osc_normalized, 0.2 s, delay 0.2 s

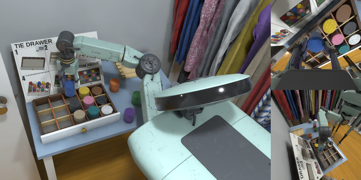R 756 85 144, 0 0 -100, -78 -63 0, 52. Base. Camera -74 469 1056, 49 -50 -72, -61 -78 12

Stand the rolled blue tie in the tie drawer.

[-0.001, -0.004, -0.055, 0.000, 0.000, 0.000, 0.26, 0.000, 0.000, 0.000]
